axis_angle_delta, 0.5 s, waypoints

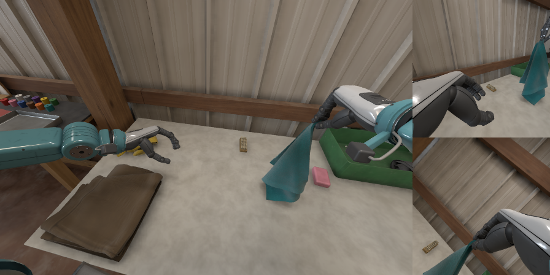R 517 -134 359, 49 16 -85, 81 26 52, 0, tips 15 38 126, 22 49 125, 5 44 124. L 429 233 215, 11 -66 -75, -97 8 -21, 40, tips 15 -20 125, 21 -75 126, 4 -74 125. Base. Head 18 42. Camera 144 26 580, 71 23 -67, 31 -95 0

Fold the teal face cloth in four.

right position: 1.7 3.0 5.6; rotation: 0.27 -0.83 -0.49 3.6; thumb: 0.1 1.6 -0.6; index: -0.2 -0.8 -0.3; middle: 0.0 -0.1 -0.1
left position: 0.0 1.3 1.1; rotation: -0.90 0.38 -0.21 7.6; gripper: 4.0; thumb: 0.0 0.0 0.0; index: 0.0 0.1 0.0
base: 0.0 0.0 0.0
head: -0.1 0.0
